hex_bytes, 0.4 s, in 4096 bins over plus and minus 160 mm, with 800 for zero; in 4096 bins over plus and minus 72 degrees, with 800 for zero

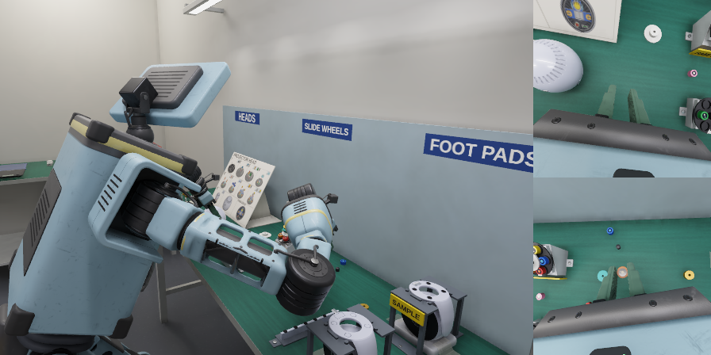R 187 454 968, 41 83 37, 69 -1 -72, 19. L -195 485 1296, 45 87 21, 43 0 -90, 23. Base. Camera 578, 0 24 97, 100 -1 0

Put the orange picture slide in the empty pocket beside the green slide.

71038A6C38238077DEE12800800800800800800CAF800800800
